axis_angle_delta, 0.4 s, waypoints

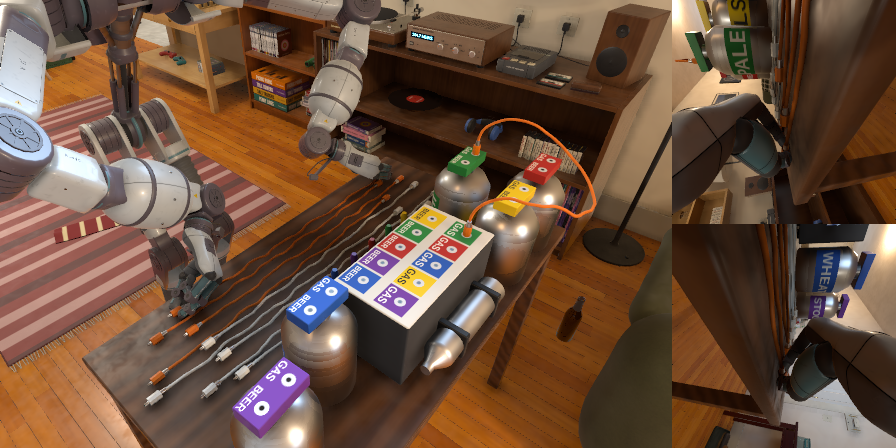R 547 -305 14, 1 -84 -54, 99 -4 9, 0, tips 20 45 151, 24 75 154, 9 54 82. L 570 434 15, 6 84 -54, -100 2 -8, 0, tips 20 -45 151, 24 -75 154, 9 -54 82. Base. Camera 1249 -584 781, -51 59 -63, 76 65 -1

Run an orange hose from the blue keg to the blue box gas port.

right position: -0.1 0.0 0.8; rotation: 0.36 0.93 -0.01 0.8; thumb: 0.3 1.6 -0.5; index: 0.4 -2.2 -0.8; middle: 0.0 0.1 -0.2
left position: -0.1 0.1 0.8; rotation: -0.39 0.92 -0.09 0.8; thumb: 0.3 -1.6 -0.5; index: 0.3 2.1 -0.7; middle: 0.0 -0.2 -0.3
base: 0.0 0.0 0.0
